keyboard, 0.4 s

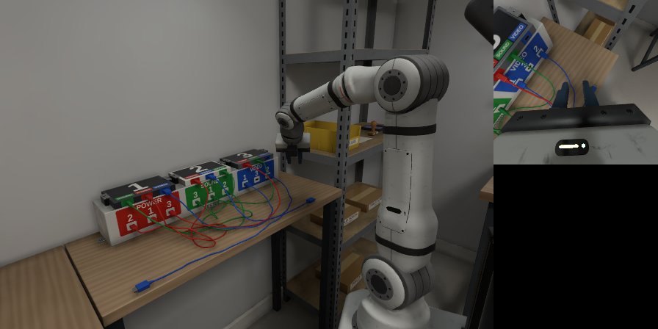R 156 318 994, 15 81 57, 97 -2 -22, 27. Camera 481, -1 31 95, 100 5 0

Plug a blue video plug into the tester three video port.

> d45 f42 s11 i1 e22
